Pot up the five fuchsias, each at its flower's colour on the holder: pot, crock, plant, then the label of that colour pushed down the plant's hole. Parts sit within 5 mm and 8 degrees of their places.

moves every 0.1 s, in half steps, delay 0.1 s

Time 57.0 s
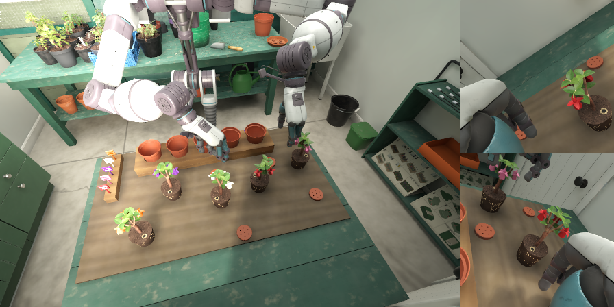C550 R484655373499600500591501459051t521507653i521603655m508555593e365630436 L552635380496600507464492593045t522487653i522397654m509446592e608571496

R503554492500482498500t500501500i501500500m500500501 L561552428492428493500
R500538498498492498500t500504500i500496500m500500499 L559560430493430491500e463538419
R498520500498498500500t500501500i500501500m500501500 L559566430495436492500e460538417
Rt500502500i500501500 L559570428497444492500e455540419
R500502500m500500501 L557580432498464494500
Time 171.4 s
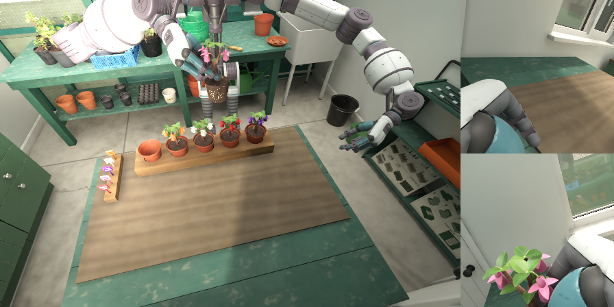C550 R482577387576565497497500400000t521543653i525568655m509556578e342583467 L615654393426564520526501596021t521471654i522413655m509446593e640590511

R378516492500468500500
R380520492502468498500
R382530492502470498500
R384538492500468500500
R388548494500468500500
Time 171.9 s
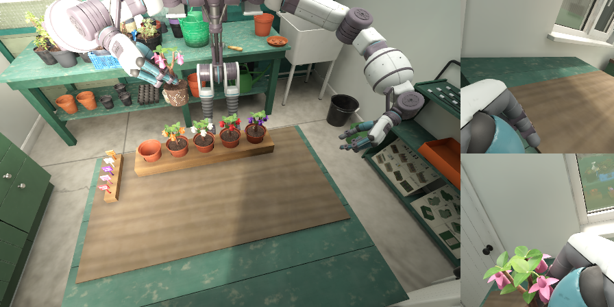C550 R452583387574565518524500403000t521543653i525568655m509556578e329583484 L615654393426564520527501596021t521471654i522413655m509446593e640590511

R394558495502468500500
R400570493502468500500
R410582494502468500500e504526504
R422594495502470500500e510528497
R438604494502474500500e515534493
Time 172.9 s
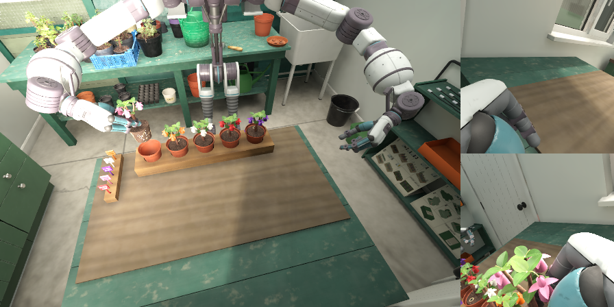C550 R416626386560564548562500422000t521543653i525568655m509556578e332599487 L615654393426564520527501596021t521471654i522413655m509446593e640590511

R498536502
R500532500
R500536500e506508498
R500542500e506510498
R500540500e506512500
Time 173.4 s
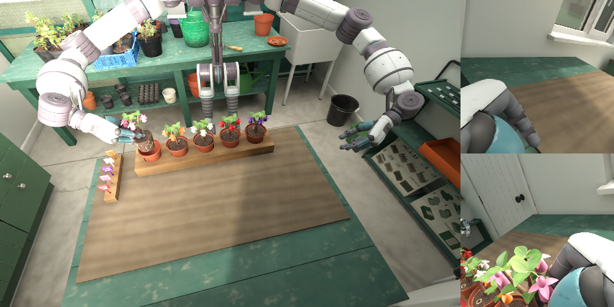C550 R415637387559564548562501422000t521543653i525568655m509556578e333602488 L615654393426564520527501596021t521471654i522413655m509446593e640590511

R500540500500500500500e506514498
R500524498
hold
hold
hold
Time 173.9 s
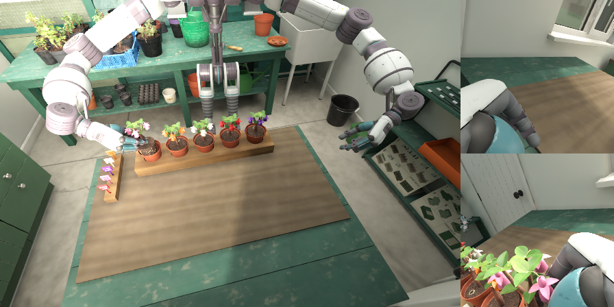C550 R415644386560564548562500422000t521543653i525568655m509556578e334604488 L615654393426564520527501596021t521471654i522413655m509446593e640590511

hold
R502506502500502500500
R504514504502504500500
R506524506504508502500
R506528504504512502500
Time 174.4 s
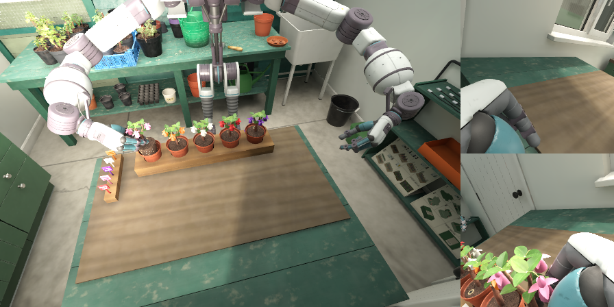C550 R416645387560564547561501421000t521543653i525568655m509556578e334605489 L615654393426564520527501596021t521471654i522413655m509446593e640590511

R502530504
R500526502
R500522500
R502516500t502507498i501493498
R500510500t501502499i501498499
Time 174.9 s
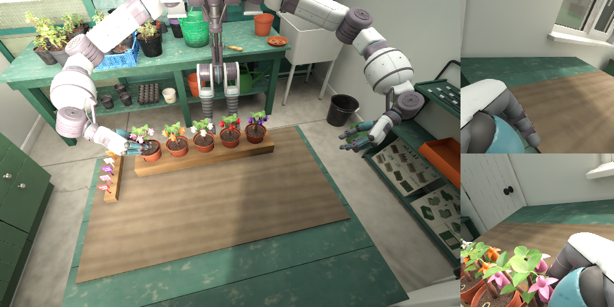C550 R417652387562564546557503418000t521543653i524569655m509556578e334607490 L615654393426564520527501596021t521471654i522413655m509446593e640590511

Rt500499500i500501500
hold
Rt500499500
Rt500499500i500501500
Rt500497500i499503500
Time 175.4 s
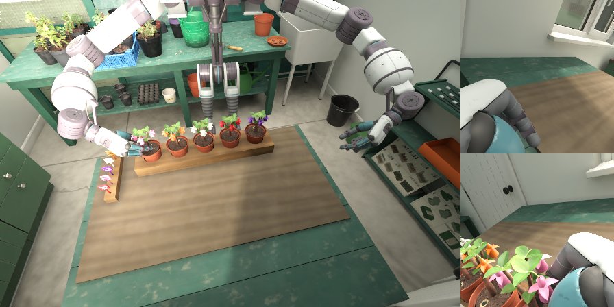C550 R417653388562564545557503418002t521541653i524570655m509556578e334607490 L615654393426564520527501596021t521471654i522413655m509446593e640590511

Rt500494500i499508499m500498503
Rt500495500m500499505
Rt500498501m500499510
hold
Rt501502500m500500504
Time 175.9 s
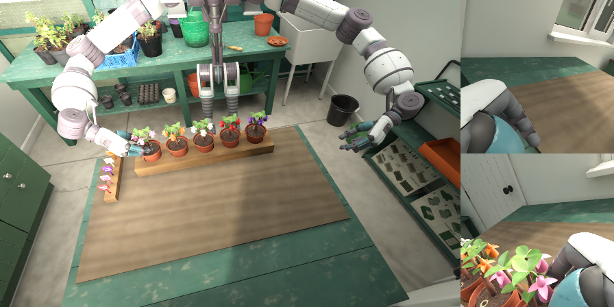C550 R417653387562564545557503418010t521536653i523578654m509554586e334607490 L615654393426564520527501596021t521471654i522413655m509446593e640590511

Rm500500503
Rt500501500m500500503
hold
R500498498t500497500i500503500m500500503
R490496493t500494500i499506501
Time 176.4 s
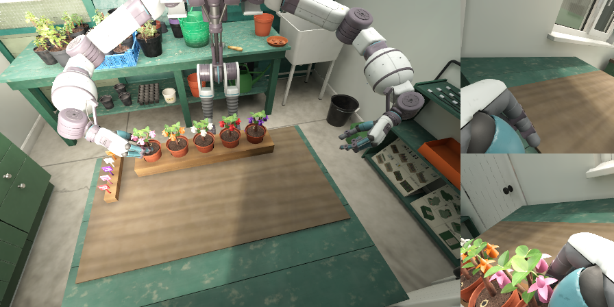C550 R417653387562564545557503418009t521537653i523579654m509554591e334607490 L615654393426564520527501596021t521471654i522413655m509446593e640590511

R481492485
R468488476i499503500
R460486469
R456486469e507488480
R464488475
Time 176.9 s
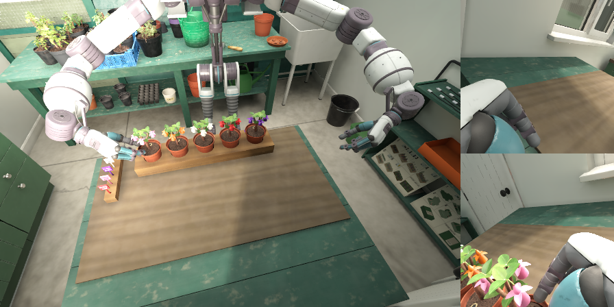C550 R408650381562564545557503418017t521532653i523584655m509554593e336606487 L615654393426564520527501596021t521471654i522413655m509446593e640590511

R483494491
R504502506
R509504511
hold
hold
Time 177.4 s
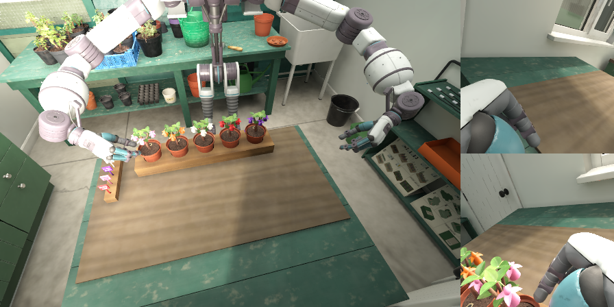C550 R407650381562564545557503418017t521532653i523584655m509554593e335605487 L615654393426564520527501596021t521471654i522413655m509446593e640590511

hold
hold
R502500498e506514500
Re512528503
Re516538505
Re518538505
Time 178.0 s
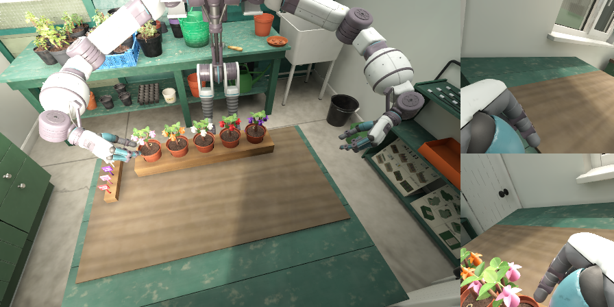C550 R407650381562564545557503418017t521532653i523584655m509554593e336608487 L615654393426564520527501596021t521471654i522413655m509446593e640590511

Re520538505
R500500502
hold
R498500500
hold
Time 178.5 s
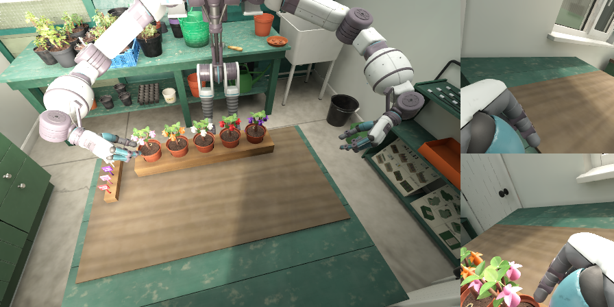C550 R407650381562564545557503418017t521532653i523584655m509554593e340615488 L615654393426564520527501596021t521471654i522413655m509446593e640590511

hold
hold
Rt500499500i500502501
Rt500490502i499512502
Rt500476502i499526502
Rt500462500i499538499
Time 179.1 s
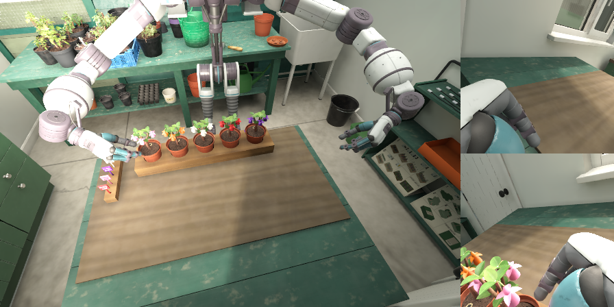C550 R407650381562564545557503418033t521522655i522596657m509554593e340615488 L615654393426564520527501596021t521471654i522413655m509446593e640590511

Rt501468498i500530497
Rt500476496i500520496
hold
hold
hold
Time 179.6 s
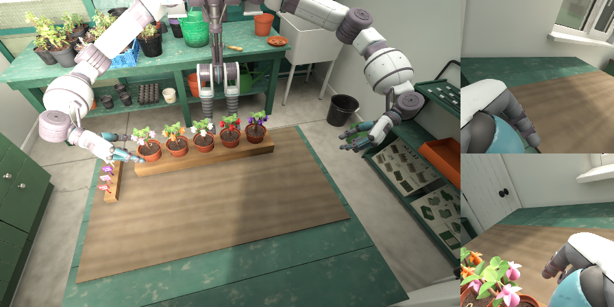C550 R407650381562564545557503418085t521487652i521629653m509554593e340615488 L615654393426564520527501596021t521471654i522413655m509446593e640590511

hold
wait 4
R500484500500498502500t500507501i500491502
R500464500496496506500t500511501i500487502
R500442502487488517500t500513501i500486501
R500430504478478527500t500512500i500488500
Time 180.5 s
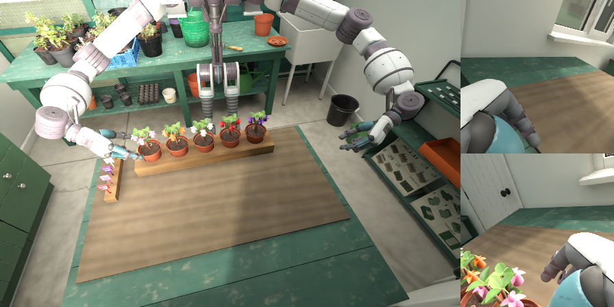C550 R407644381556569545560503420069t521497653i521617655m509554593e338612487 L615654393426564520527501596021t521471654i522413655m509446593e640590511

R496420506468468534500t500511500i500489500
R489422509461462539500t500511500i500489498
R479428517457460539500t500509498i500489492
R468436522453460537500t501510492i502490487
R452454527452462533500t502511484i503491483
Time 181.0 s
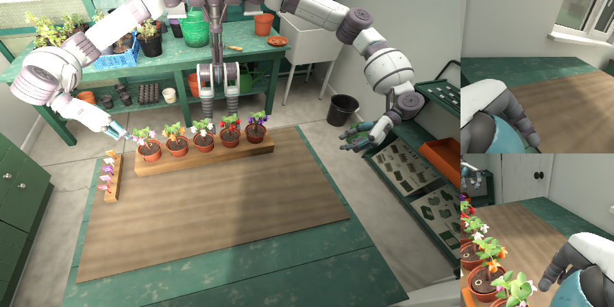C550 R402627383520593530580502440045t521512652i522600649m509554593e335601484 L615654393426564520527501596021t521471654i522413655m509446593e640590511

R442468530450462529500t502510482i501497492
R438492534448462524500t501505490i501497494
R438512534446460520500t501504495i500499500
R444532532447462516500t500505498i499500504m500500499
R452546527445462512500t500500499i500500499m499500500e447454605
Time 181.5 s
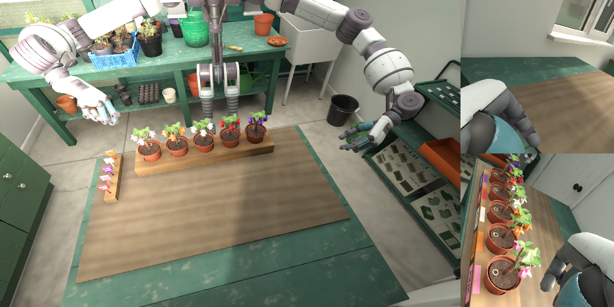C550 R386624389494599485596501471029t524524635i524592637m509554593e323592500 L615654393426564520527501596021t521471654i522413655m509446593e640590511

R462558523447464508500t500498502i500500499e453440597
R469562518447466506500t500499502i501497497m500500499
R479566515452468503500t500503500i501495498m501500496
R485562511456470499500t500505499
R485558507458472497500m500500496
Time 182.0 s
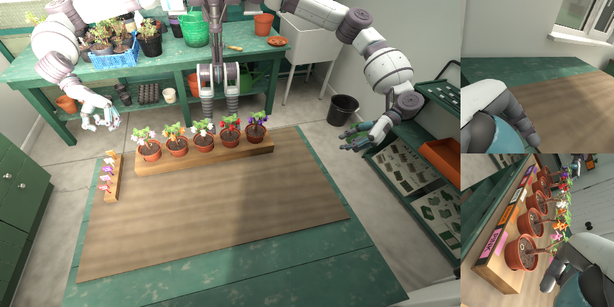C550 R378640393502579438600500504025t524527635i525588635m509554589e311578525 L615654393426564520526501596021t521471654i522413655m509446593e640590511

R486564505460474495500t500499499i499503500m500500504
R488572503462476493500
R492570503470482496500t500497499e507554517
R494556502482490499500i500501500
R498532500492496499500
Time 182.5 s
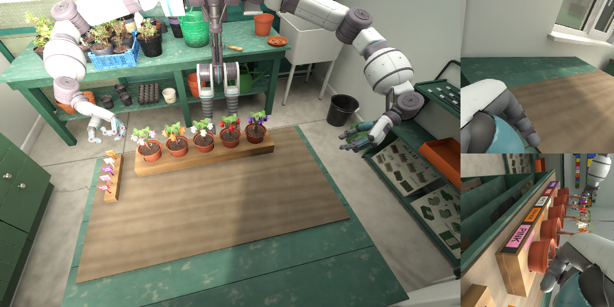C550 R376656393517558420598500521027t524525633i525591635m509554593e312586530 L614654393426564520527501596021t521471654i522413655m509446593e640590511

R502516500
hold
hold
hold
R499506492502500498500
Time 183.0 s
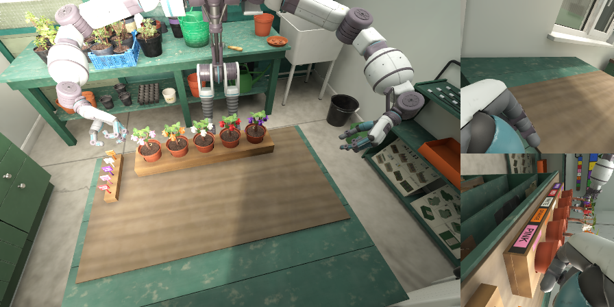C550 R376658393518557420598500522027t524525633i525591635m509554593e312589531 L615654393426564520527501596021t521471654i522413655m509446593e640590511

R499512482506500496500t500502500i500498500
R502520470508500495500t500501500i500499500
R502522464506500494500t501504499i501496499m500500498
R506524470t500503500i500498500m499500500
R506518478i500498499m500500499
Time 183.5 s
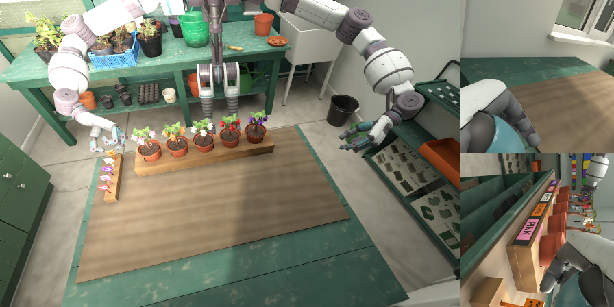C550 R377663386521560423597495522023t524528633i525588635m509554592e317599525 L615654393426564520527500596021t521471654i522413655m509446593e640590511

Rt500499500i500499500m500500501
Rt500503500i500496500
R500500500t500506500i501493501
Rt500510500
Rt500508500i501495500
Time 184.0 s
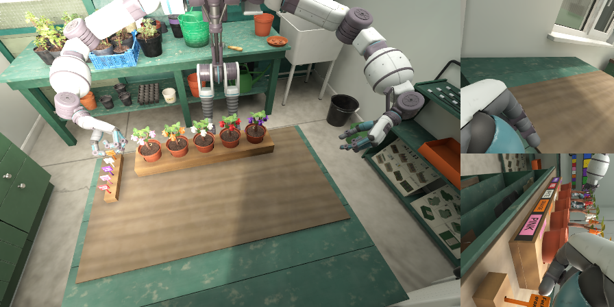C550 R377664385520560423597495522016t524532633i526583635m509554593e318601524 L615654393426564520527501596021t521471654i522413655m509446593e640590511

Rt500498500i500499500
Rt501498499i501496498m500500498
Rt501501498i501493497m500499496
Rt501505497i501492496
Ri500494498m500500496
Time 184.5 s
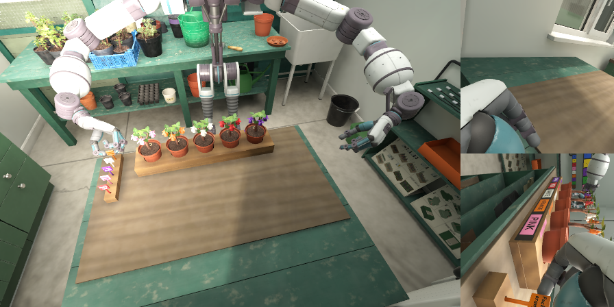C550 R377664385520560423597495522013t525534633i526579634m509554590e318601524 L615654393426564520527501596021t521471654i522413655m509446593e640590511

Rt500508498i501492498m500500496
Rt500507498m500500496
Rm500500496
Rm500500496
R500498500
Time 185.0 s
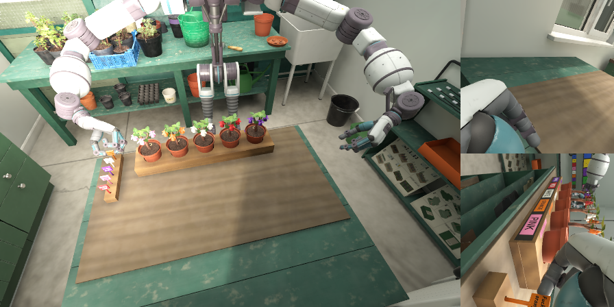C550 R377664385520560423597495522012t524535633i526580635m509554584e318601524 L615654393426564520527501596021t521471654i522413655m509446593e640590511

R498484500m500500496
R498468498
R498450498
R504436500m500502499
R526422506e484450501
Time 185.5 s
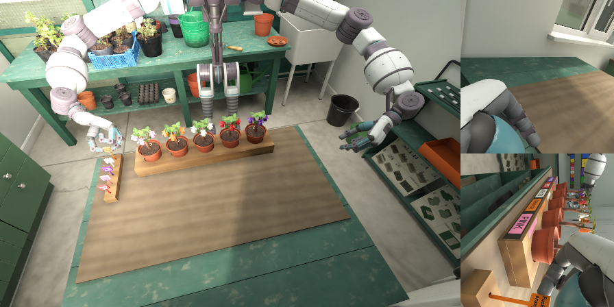C550 R377654385520560423598495522012t524535633i526580635m509554579e316596524 L615654393426564520527501596021t521471654i522413655m509446593e640590511

R549416513e484444501
R569414521498498500500e486446503
R578416525496498500500
R582424528496498500500
R586432528496498500500
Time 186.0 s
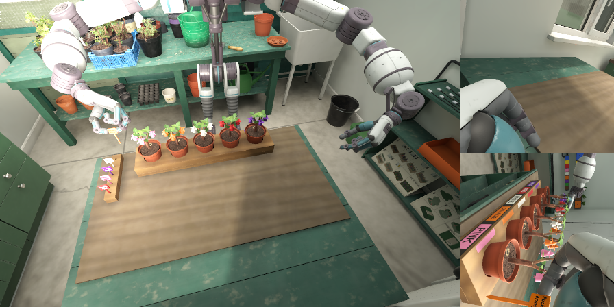C550 R392635389520559422597496522013t524535633i526580635m509556579e313585525 L615654393426564520527501596021t521471654i522413655m509446593e640590511

R592442528496498500500
R600458531496498500500
R606484533
R608508534496498500500e512530471
R606532533496498500500
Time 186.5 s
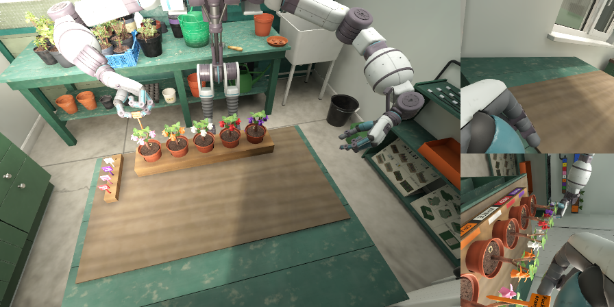C550 R417624397520557420597498523013t524535633i526580635m509556579e313583522 L615654393426564520527501596021t521471654i522413655m509446593e640590511

R600546529496498500500
R593552516
R584556506498500500500
R559546492
R533528484
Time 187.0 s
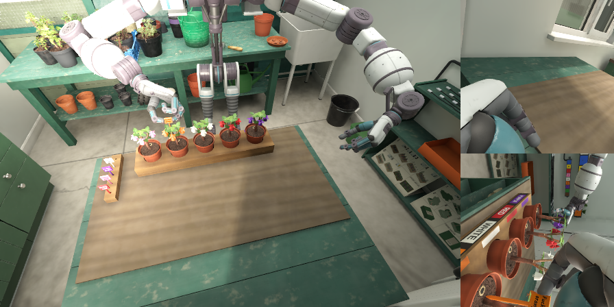C550 R443637401520555419597499523013t524535633i526580635m509556579e322603511 L615654393426564520527501596021t521471654i522413655m509446593e640590511

R511512487
hold
hold
hold
R502502496502498498500
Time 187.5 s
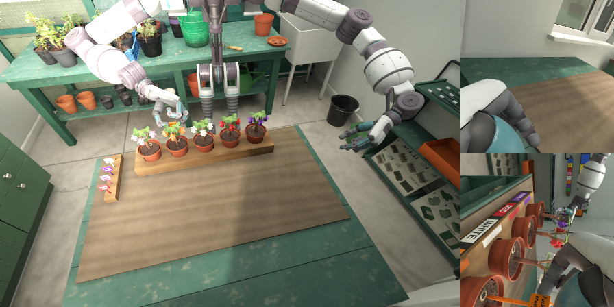C550 R444639400520555419597499523013t524535633i526580635m509556579e323605509 L615654393426564520527501596021t521471654i522413655m509446593e640590511

R503504490502498496500
R503506492
R500508498
R500508500
R500508500
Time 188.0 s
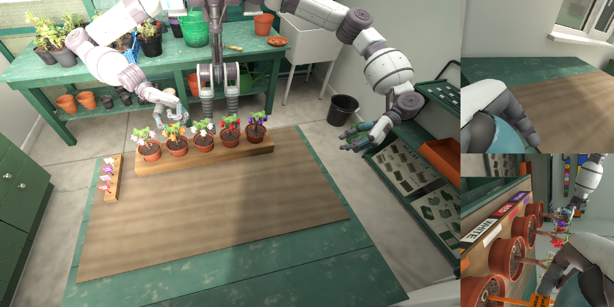C550 R445640398522555420597497524013t524535633i526580635m509556579e324606509 L615654393426564520527501596021t521471654i522413655m509446593e640590511

R500508500
R500508500
hold
hold
hold
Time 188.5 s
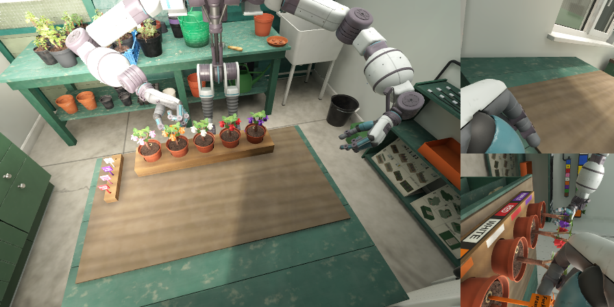C550 R445641398522555420597497524013t524535633i526580635m509556579e324607509 L615654393426564520527501596021t521471654i522413655m509446593e640590511

R500508498
R500514498
R500520498
R500522498
R498524498
R498524498
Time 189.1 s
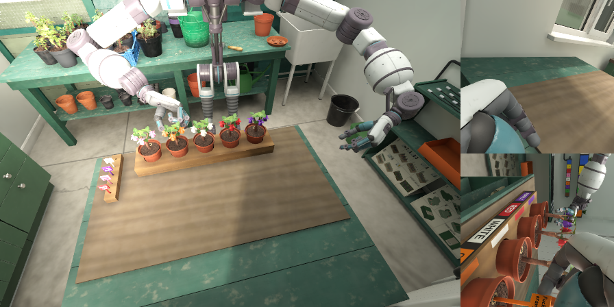C550 R445645398522555420597497524013t524535633i526580635m509556579e325608509 L615654393426564520527501596021t521471654i522413655m509446593e640590511

R498522498
R500520498
R500516498
R500514498
hold
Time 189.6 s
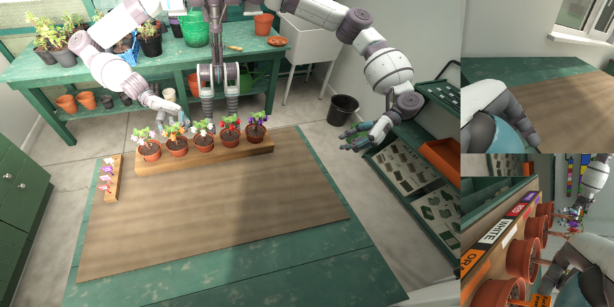C550 R445649398522555420597497524013t524535633i526580635m509556579e325610509 L615654393426564520527501596021t521471654i522413655m509446593e640590511

hold
hold
R498504498
R498506498
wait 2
R500500500
hold
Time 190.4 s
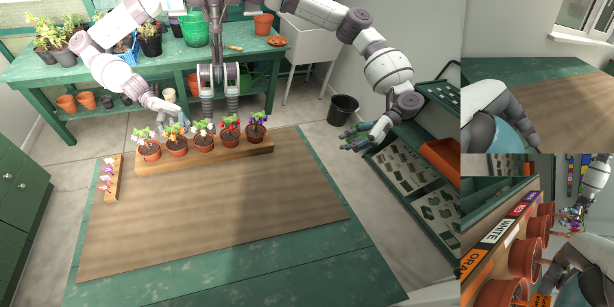C550 R445650398522555420597497524013t523535633i526580635m509556579e325610509 L615654393426564520527501596021t521471654i522413655m509446593e640590511

hold
hold
R500500500
Rt502506498i502491496m500500499
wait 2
Rt501506498
Rt500503499i500496498
Rt499500500i499500500
Rt500499500i500501500
hold
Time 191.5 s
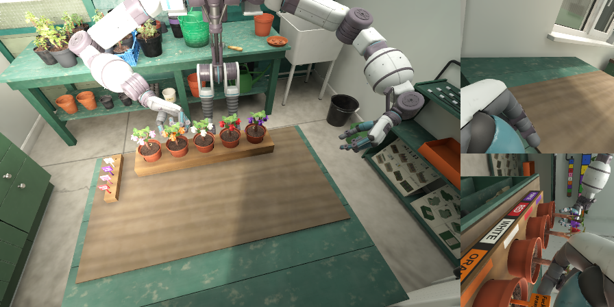C550 R445650398522555420597497524014t524534633i526581636m509556578e325610509 L615654393426564520527501596021t521471654i522413655m509446593e640590511

Rt501498500i501500500
Rt501498500i500501500
Rt500494500i499506499m500500502
Rt500493500i498508499m500499507
Rt500496500i499505500m500498509
Rt500501500m500498509
R497498508t500502500i500499500m500500507
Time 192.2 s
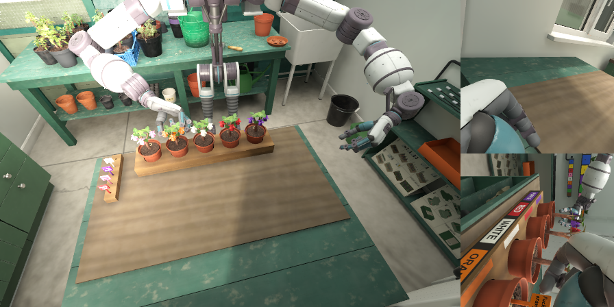C550 R445650398522555420597497524024t524527633i525588635m509554586e325610509 L615654393426564520527501596021t521471654i522413655m509446593e640590511

R494496522m500501505
R484494533
R471492540m500500502
R442494522
R414506494502500500500t500499500i500501500
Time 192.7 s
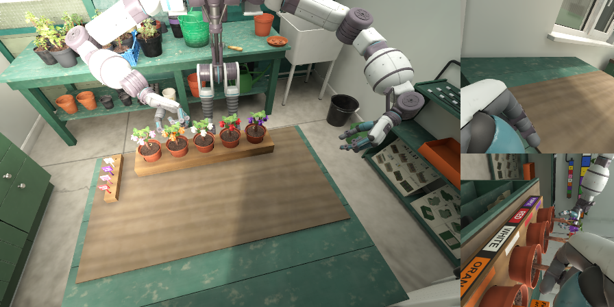C550 R441649404522555419597497524022t524529633i525588635m509554592e321604514 L615654393426564520527501596021t521471654i522413655m509446593e640590511

R392514466t500496500i500503500
R387518456502500502500
R385520454
R387520454502502502500
R387518454
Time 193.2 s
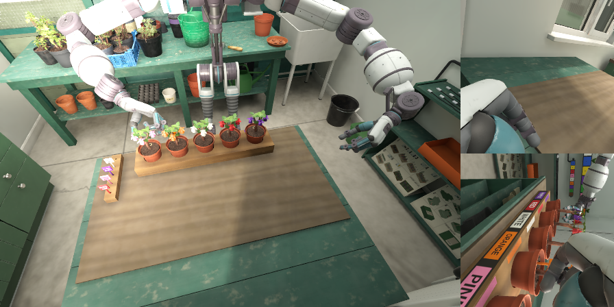C550 R412652396521557420597497524027t524525633i525590635m509554593e315595523 L615654393426564520527501596021t521471654i522413655m509446593e640590511

R387518456500502504500
R389520456500502504500e502508502
R395518459
R416514466
R443510478502502502500
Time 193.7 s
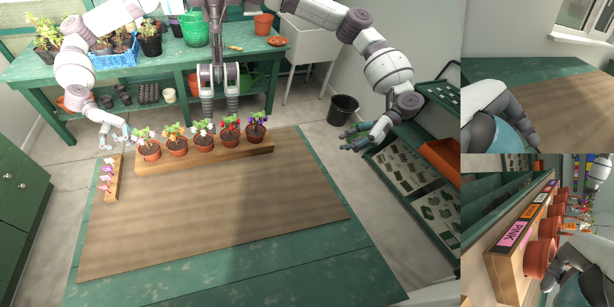C550 R383657385520557420597499523027t524525633i525591635m509554593e317599524 L615654393426564520527501596021t521471654i522413655m509446593e640590511

R471504488
R490502495500502502500
hold
hold
R500500498
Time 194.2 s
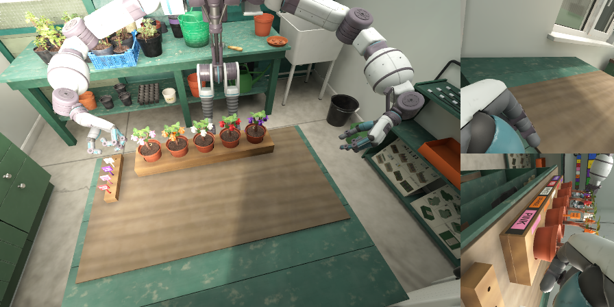C550 R378658382519557420597499523027t524525633i525591635m509554593e317600523 L615654393426564520527501596021t521471654i522413655m509446593e640590511

R501506492502500498500
R501510482506500496500t500502500i500498500
R504518472508500497500t500501500i500499500
R506522464506502496500t500503500i500497500m500500499
R506522470504502496500t500501500i500499500m499500500e518524471
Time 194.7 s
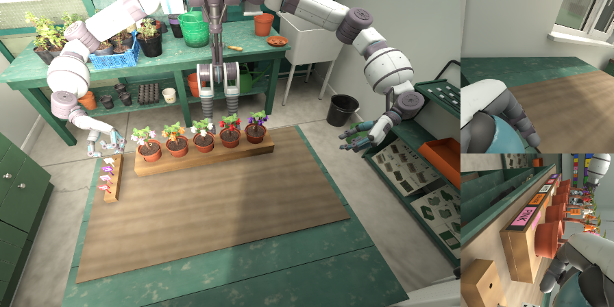C550 R378661378520560423597496523025t524526633i525589635m509554593e321606518 L615654393426564520527501596021t521471654i522413655m509446593e640590511

R506516478t500504500i500497500
Rt500507500i501494500m500500501
R502504498t500510500i501491500
Rt500499500i500499500
Rt500501499i500498499m500500498
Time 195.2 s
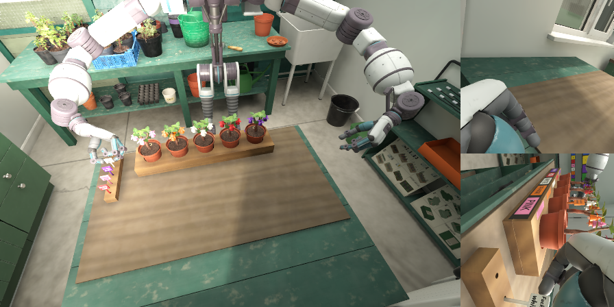C550 R379664374520561423597495522014t524534633i526582635m508554593e322608515 L615654393426564520527501596021t521471654i522413655m509446593e640590511

Rt501503498i501496498m500499496
Rt501507497i501493497
Rt501507498i501494498m500500496
Rt500507498i501493498m500500496
Rm500500496
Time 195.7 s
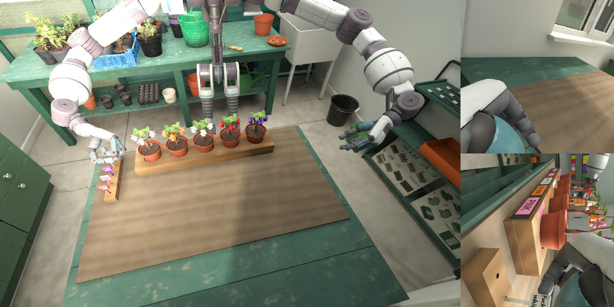C550 R379664374520561423597495522012t525535632i526581634m509554588e322608515 L615654393426564520527501596021t521471654i522413655m509446593e640590511

Ri501493498m500500496
Rm500500496
Rm500500496
R498500500
Rm500501497
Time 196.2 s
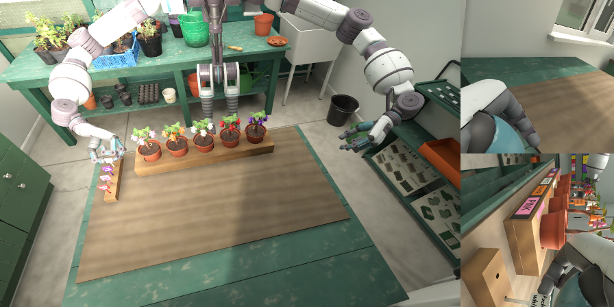C550 R379664374520561423597495522011t524535632i526580634m509554582e322608515 L615654393426564520527501596021t521471654i522413655m509446593e640590511

hold
hold
R498482500m500501499
R498464498
R500442498
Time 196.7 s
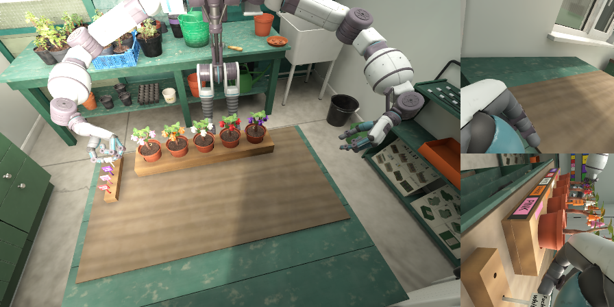C550 R379660374520561423598495522012t524535632i526581634m509555579e322606515 L615654393426564520527501596021t521471654i522413655m509446593e640590511

R508430503
R525412510e480450505
R545400517e478442504
R556396524498498500500e479442507
R562398526
